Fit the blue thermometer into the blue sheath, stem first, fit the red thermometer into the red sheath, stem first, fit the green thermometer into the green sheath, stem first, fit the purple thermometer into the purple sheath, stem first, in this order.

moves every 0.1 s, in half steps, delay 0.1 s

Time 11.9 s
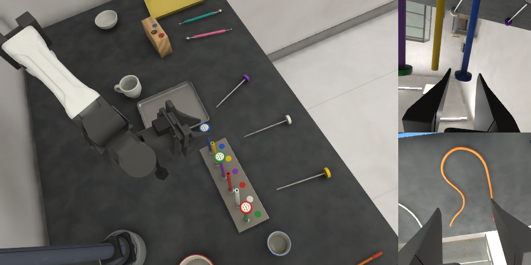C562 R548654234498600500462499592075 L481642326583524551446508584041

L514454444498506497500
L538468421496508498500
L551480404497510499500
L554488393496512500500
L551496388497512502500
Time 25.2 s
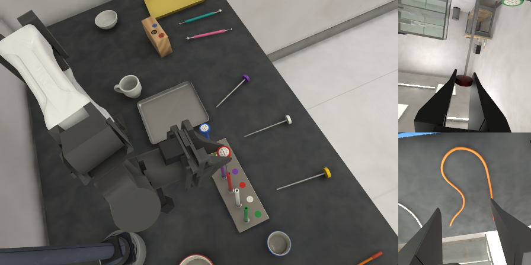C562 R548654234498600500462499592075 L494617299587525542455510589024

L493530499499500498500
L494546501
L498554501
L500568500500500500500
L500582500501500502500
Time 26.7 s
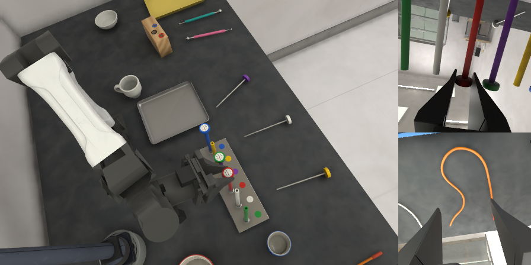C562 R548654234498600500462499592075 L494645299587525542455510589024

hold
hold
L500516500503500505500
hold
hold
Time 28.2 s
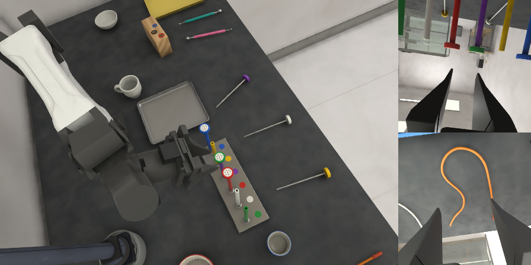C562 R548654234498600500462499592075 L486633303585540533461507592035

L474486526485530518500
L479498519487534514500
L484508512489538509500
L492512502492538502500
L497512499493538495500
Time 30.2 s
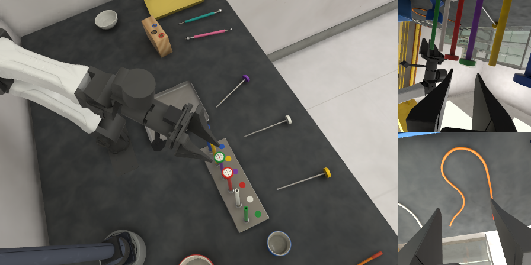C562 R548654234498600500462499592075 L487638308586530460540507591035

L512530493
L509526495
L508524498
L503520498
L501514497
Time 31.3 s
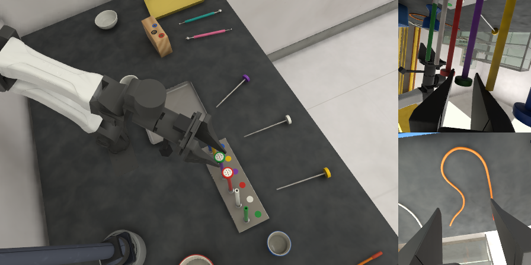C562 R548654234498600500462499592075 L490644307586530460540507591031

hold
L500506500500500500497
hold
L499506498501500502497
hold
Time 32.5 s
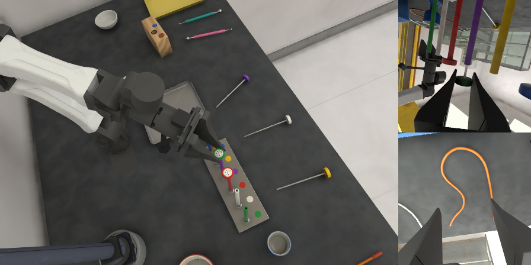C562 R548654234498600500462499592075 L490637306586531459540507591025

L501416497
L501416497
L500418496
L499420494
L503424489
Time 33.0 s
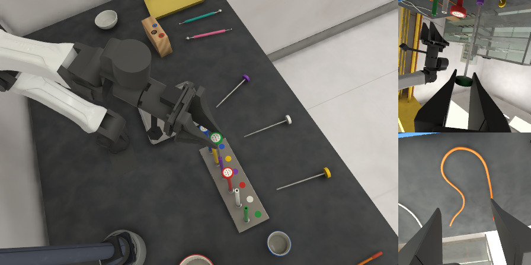C562 R548654234498600500462499592075 L490618306586531459540508591025

L509436479500502500500
L519454457500508500500
L530470428499514498500
L538482405496520498500
L541486394496524498500
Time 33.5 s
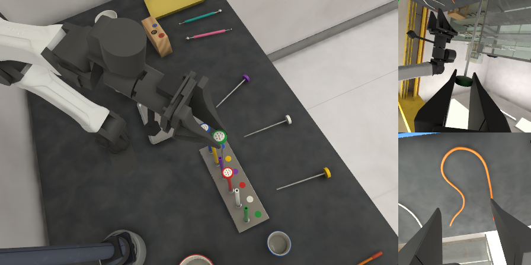C562 R548654234498600500462499592075 L494606298584531455546507589025

L540488404498522497500
L532492422498518497500
L519504448498512497500
L506516474
L499518489
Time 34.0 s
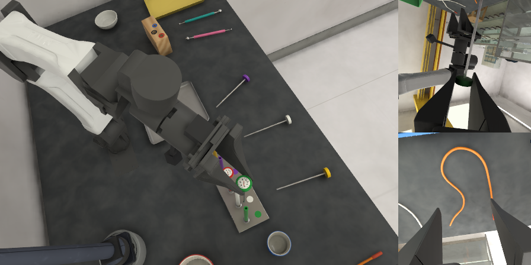C562 R548654234498600500462499592075 L501607279576531443558508581025

L497518495
hold
L495498496
hold
L496502498
L497508499496502498500
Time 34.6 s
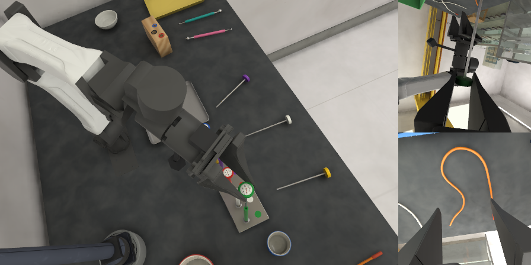C562 R548654234498600500462499592075 L502610278576531442558508581025

L497512502495502498500
L496510500
L497508502496500498500
L497514502
L495518503
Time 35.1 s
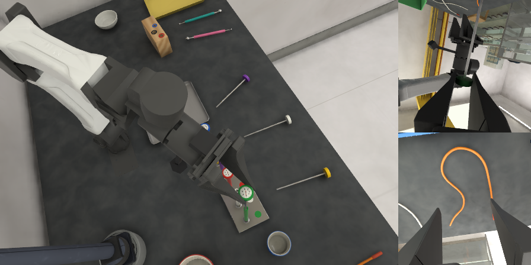C562 R548654234498600500462499592075 L502612278576529441559508580025

L495518503
hold
L497510502
hold
L498512504498500501500
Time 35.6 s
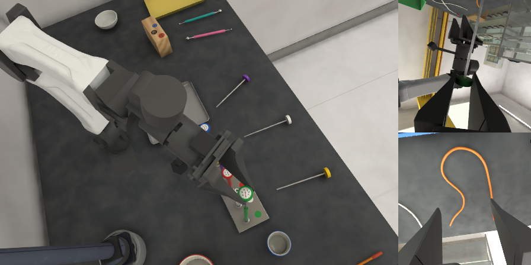C562 R548654234498600500462499592075 L501614278576528441559508580025

L496520505496500500500
L495534503
L495544503
L495556503
L499570503496502500500
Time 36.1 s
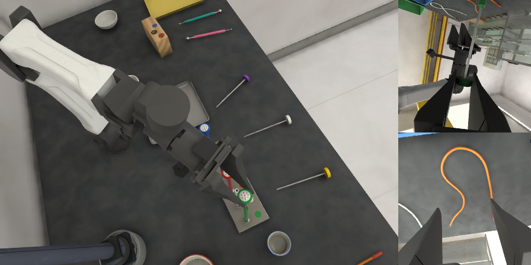C562 R548654234498600500462499592075 L501621279576529442559509581025

L498580501497502502500
L498588501
L497586499
L497574499
L497556499
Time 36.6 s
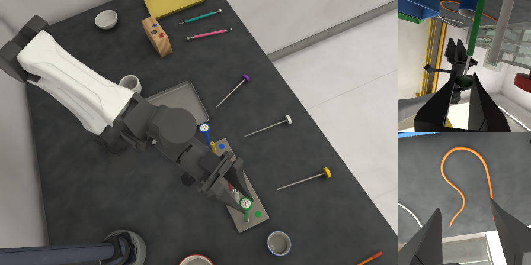C562 R548654234498600500462499592075 L502637279576527441559510580025

L498542501
L498532501
hold
hold
L497520502501500506510
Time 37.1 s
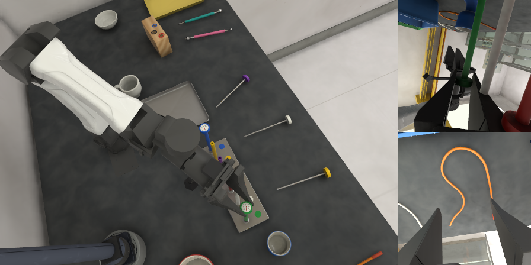C562 R548654234498600500462499592075 L502644279576526441559510580024

hold
hold
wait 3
L491486508501500502500
L483452514499500498500
L483432519499500498500
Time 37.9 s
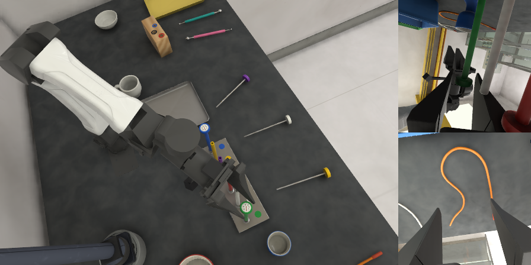C562 R548654234498600500462499592075 L501643279576527441559510580034

L498428522497496499500
L525444527501490506500
L548464535504482516503
L561474546506478522500
L567482556506474527500
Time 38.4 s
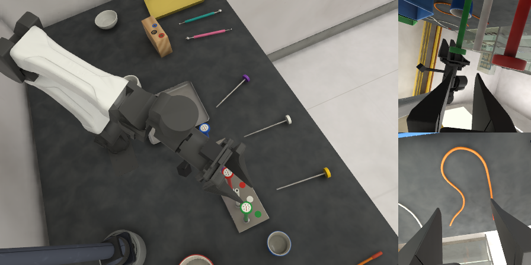C562 R548654234498600500462499592075 L503633285578533446553511584036

L564490565507472528500
L561496567506470531500
L552500572505470529500
L548502576505470529503
L541506580504472528500
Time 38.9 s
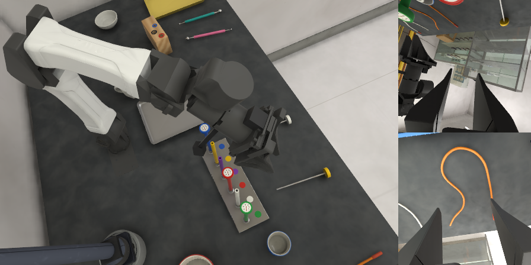C562 R548654234498600500462499592075 L517630300577553465531516594037

L536510579502472529500
L529516583502470529500
L525520585502470529500
L517524587501470530500
L513528587501470530503
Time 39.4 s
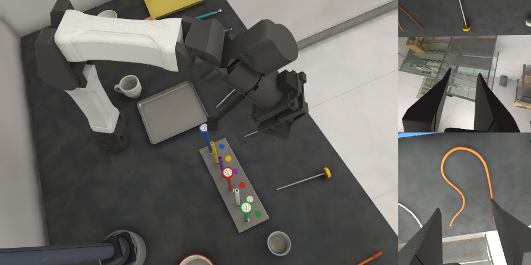C562 R548654234498600500462499592075 L525633319569570483505518598040

L508530587500470528500
L504532588500470528500
L499534588498470529500
L495536588498470529503
L489540587496470530500
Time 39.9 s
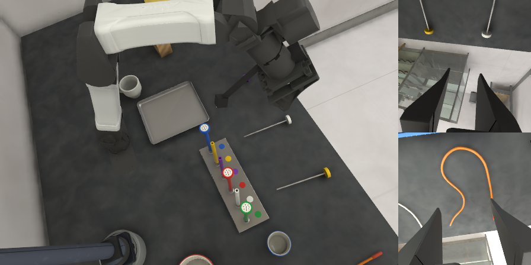C562 R548654234498600500462499592075 L527640340553585497479517596043

L484546585496470530500
L480548583496470530500
L477550582495470528500
L474550579495472528500
L469552580493472529500
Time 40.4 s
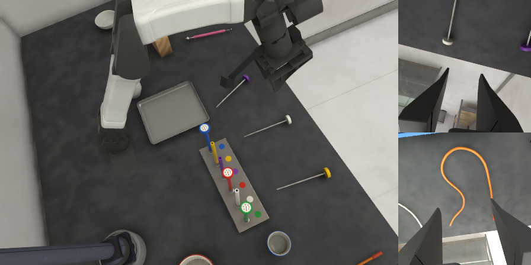C562 R548654234498600500462499592075 L523650359532595503454513588046

L467556579492470527500
L463558576492470527500
L458558572492472527500
L460556567491474526500
L463548553494478522500
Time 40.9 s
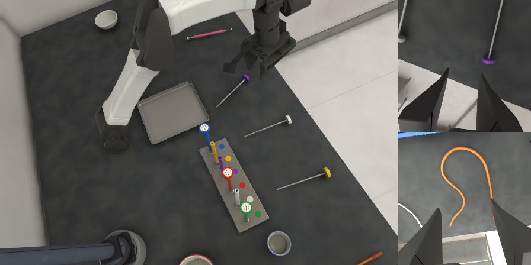C562 R548654234498600500462499592075 L514663377511599502433506574046

L473538538495484516500
L483522523
L493512511498494505500
L495508507
hold
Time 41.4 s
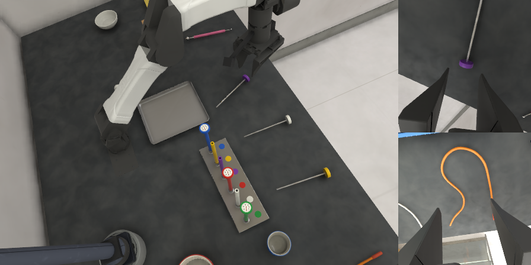C562 R548654234498600500462499592075 L509669385501600499426502567046

L496510505
L496522505501500502500
L495534503500502500500
L492540502500502500500
L495530503
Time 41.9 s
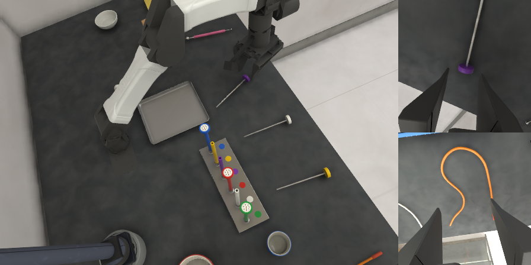C562 R548654234498600500462499592075 L509674385500600498426501567046

L497520506
L499516507501500497500
L498508505
hold
hold
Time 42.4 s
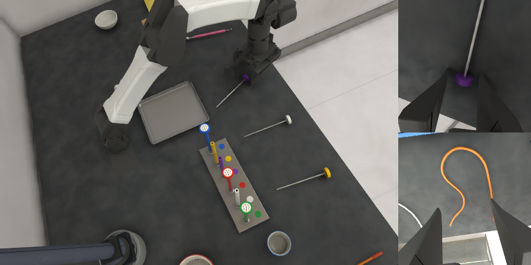C562 R548654234498600500462499592075 L508680385500600498426501567046

hold
L502490503501502497500
L503484505502504496500
L504482507
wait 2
L506482506502500496497
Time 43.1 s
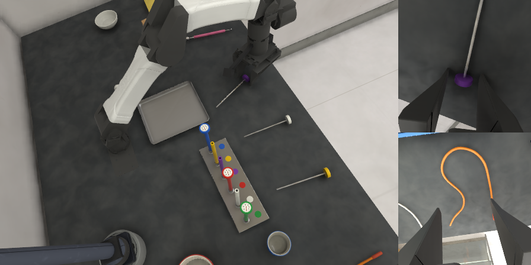C562 R548654234498600500462499592075 L508680385499600498427501568046

L506482506502500496496
L505484504
L504488502502502496497
hold
L500488504501500497497
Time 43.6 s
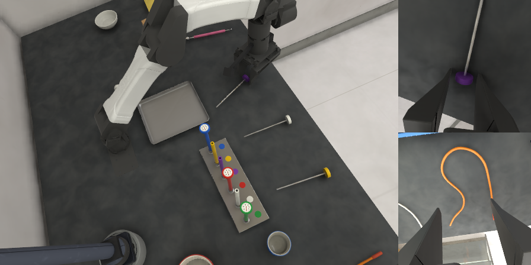C562 R548654234498600500462499592075 L509679385500600498427501568039

hold
L502488503502500496497
hold
L501488502502500499497
hold
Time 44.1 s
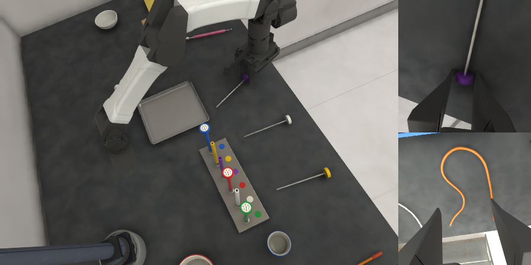C562 R548654234498600500462499592075 L509679385500600499427501568031

L503488505502500496497
hold
L503488505502500496497
hold
L502490503502500496497
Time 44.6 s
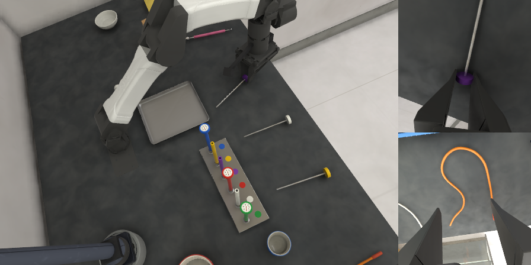C562 R548654234498600500462499592075 L509679385500600498427501568024

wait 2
L501478502502500499496
L503458501501500497508
L505440502504500495500
L510432494508504493500
L511424482512510493500
L518412462518516487500
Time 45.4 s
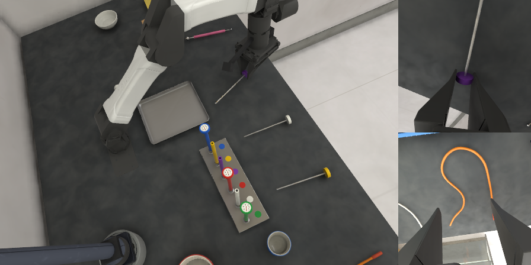C562 R548654234498600500462499592075 L508673384500600499427500569024

L521404449524522482500
L520402443527524478500
L515408441525524479500
L510416441525522479500
L505418440525522479500
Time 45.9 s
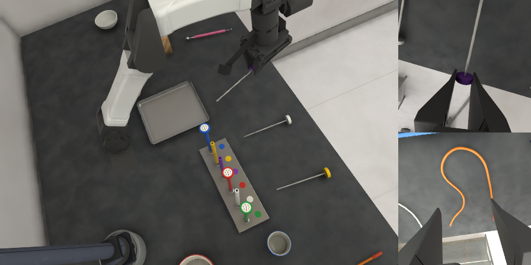C562 R548654234498600500462499592075 L514653372514598515439497579024

L501416437524522477500
L501416437524522473500
L499416434523522471500
L496418433520522470500
L493422435520520470500
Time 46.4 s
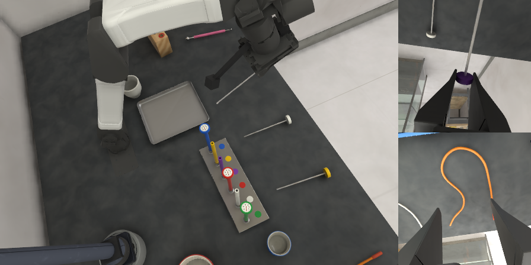C562 R548654234498600500462499592075 L515635356536589528453491588024

L487426436519520469500
L483428438516520468500
L481432442515518466500
L480438445513516465500
L476444445510516465500
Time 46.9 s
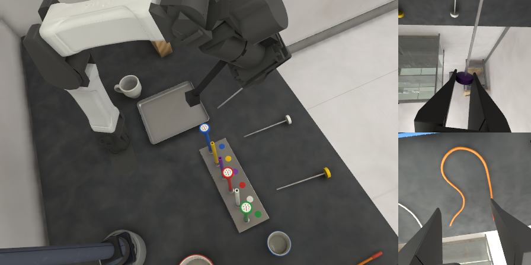C562 R548654234498600500462499592075 L513618340561573531466489593024

L474448446510516465500
L471452445507516464500
L470456443504516463500
L467462445502514462500
L463466447497514463500
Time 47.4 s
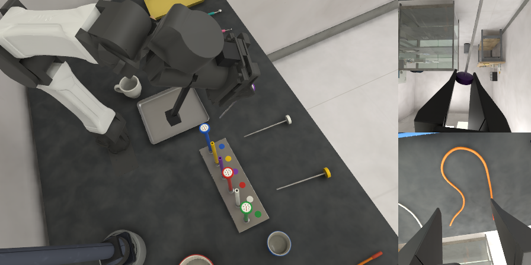C562 R548654234498600500462499592075 L506607325583551524476492597024

L460472449495514464500
L459478452493512463500
L458488455491512464500
L458496462488510467500
L462506473490508474500
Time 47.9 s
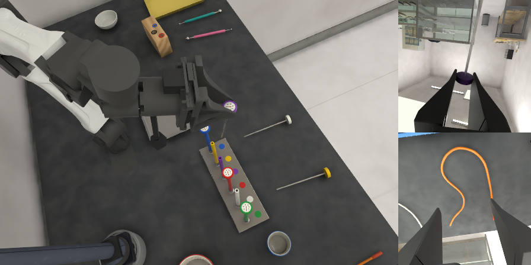C562 R548654234498600500462499592075 L497602312596524512486503599024

L470516483491506480500
L481526490493504488500
L493532495
L497526499
hold
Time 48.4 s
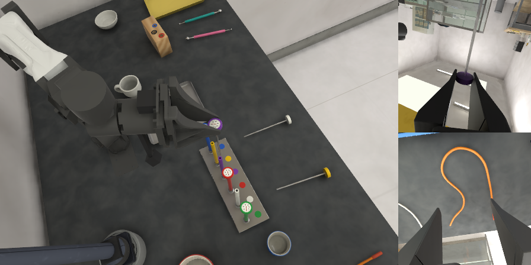C562 R548654234498600500462499592075 L491607308599512506492512599024

L498502501
L498498501
hold
L494500501501500497500
L489506501502500496500
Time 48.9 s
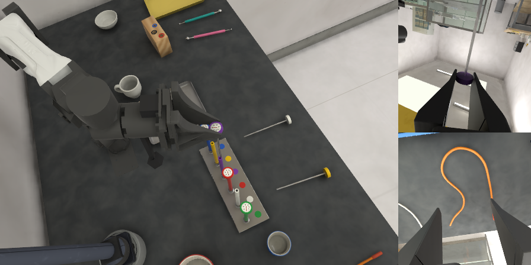C562 R548654234498600500462499592075 L491609307599512506493511599024

L489510501504500495500
L494510501
L498506501
hold
hold
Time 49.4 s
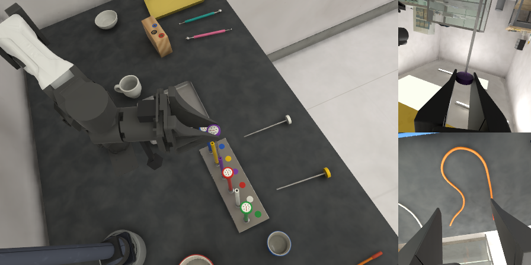C562 R548654234498600500462499592075 L490611307599510506493509599024

hold
L499506503497500499500
L501514502
L500518500
L498516501
L498510501
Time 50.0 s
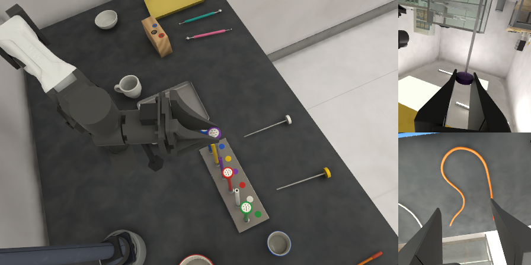C562 R548654234498600500462499592075 L490614307599511506493510599024

hold
hold
hold
L499514503
L499532503496500500500
L499548503
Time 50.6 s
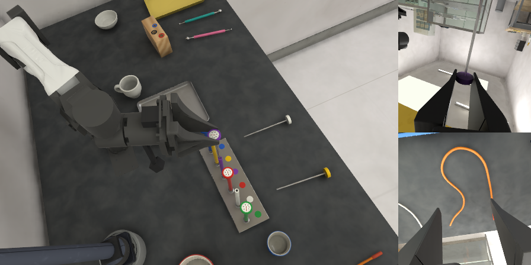C562 R548654234498600500462499592075 L490616308599511506493510599024

L499556503
L503572501498502501500
L504582500501502502500
L504584500
L504578500
